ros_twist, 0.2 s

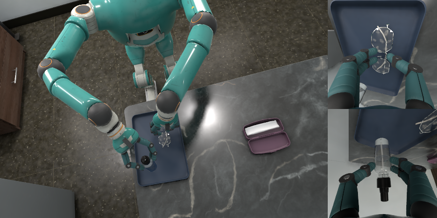R 783 -89 113, 57 37 -73, -53 85 1, 32, tips 0 -25 145, 12 24 146, -12 26 147. L 660 -9 46, -1 -20 -98, 5 98 -20, 20, tips 0 18 145, 12 -19 146, -12 -18 146. Camera 980 51 893, -43 -4 -90, 21 97 -15

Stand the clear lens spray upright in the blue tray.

right_twist: {linear: {x: 0.000, y: 0.000, z: 0.000}, angular: {x: 0.00, y: 0.00, z: 0.00}}
right_gripper: {position: 0.018}
right_thumb: {thumb_x: 0.000, thumb_y: 0.000, thumb_z: 0.000}
right_index: {index_x: 0.000, index_y: 0.000, index_z: 0.000}
right_middle: {middle_x: 0.000, middle_y: 0.000, middle_z: 0.000}
left_twist: {linear: {x: -0.006, y: -0.003, z: -0.042}, angular: {x: 0.00, y: 0.00, z: 0.00}}
left_gripper: {position: 0.005}
left_thumb: {thumb_x: 0.000, thumb_y: 0.000, thumb_z: 0.000}
left_index: {index_x: 0.000, index_y: 0.000, index_z: 0.000}
left_middle: {middle_x: 0.000, middle_y: 0.000, middle_z: 0.000}
